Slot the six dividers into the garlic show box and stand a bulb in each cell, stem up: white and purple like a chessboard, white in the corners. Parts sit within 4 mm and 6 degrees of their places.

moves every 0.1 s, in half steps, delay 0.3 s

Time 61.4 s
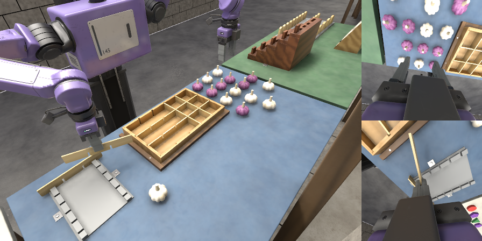C541 R430620358499600500536500407003e348543366 L543603467500600500431500428060e501501523

R572500561501546501500e596456505
R572500561501546501500e597460509
R572500561501548501500e597466515
R574500562501548501500e597470521
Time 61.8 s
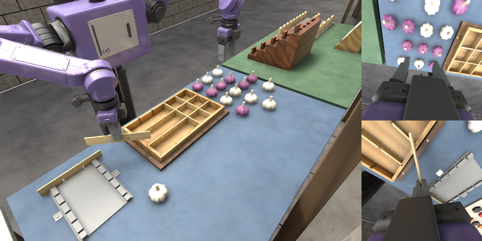C541 R443620369498600500509500400003e364534364 L543603467500600500431500428060e501500522

R574500562501546501500e594474526
R574500562501546501500e593478530
R572500561501546501500e590484533
R572500561501546501500e585488537
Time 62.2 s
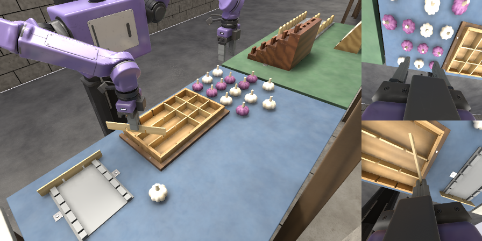C541 R455620380496600501480500402003e382527367 L543603467500600500431500428060e501500522

R572502561501546501500e583492540
R571506560501546501500e580496543
R564516555500542500500e573502538
R554524545500534500500
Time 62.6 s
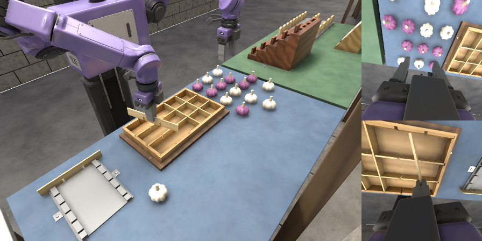C541 R468620391494600503453500412003e398524373 L543603467500600500431500428060e501500522

R536526529501522499500
R517524515
R504516504
hold
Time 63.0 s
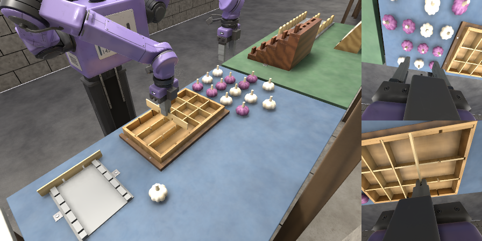C541 R479623400494600504433499426003e412524380 L543603468500600500431500428060e501500522

hold
hold
hold
hold
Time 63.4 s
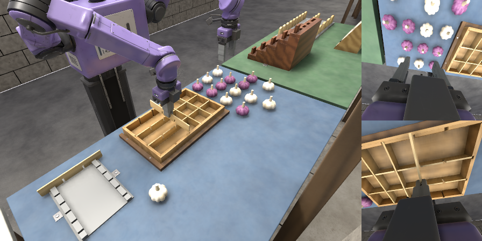C541 R480626401495600505431500428003e415525381 L543603467500600500431500428060e501500522

hold
R499502499
R499506499
R499510499
R500512500
R501512499
